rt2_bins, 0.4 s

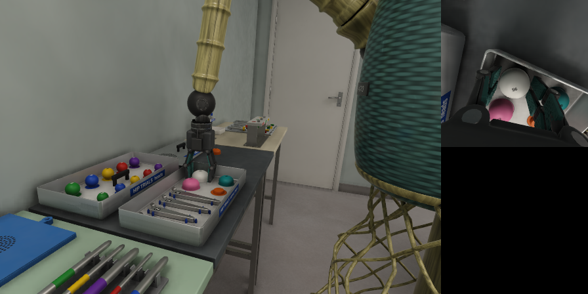R 600 -148 22, 0 0 -100, -100 3 0, 61. Base. Camera 403 613 320, 17 -95 -25, -98 -18 4

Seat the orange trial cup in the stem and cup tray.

0 128 128 151 128 128 128 116 128 128 128
